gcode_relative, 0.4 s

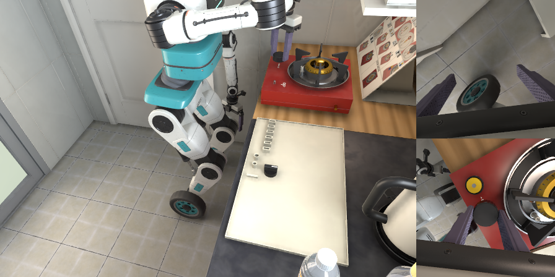R 369 90 908, -1 -1 -100, 83 -55 0, 50. L 100 319 288, -2 -6 -100, 88 -48 1, 128. Base. Camera 463 -1016 1512, -27 67 -69, 95 30 -8

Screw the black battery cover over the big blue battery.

T1 G91 G1 X0.2 Y53.1 Z-9.9 A0.0 B0.0 C9.9 S40.2
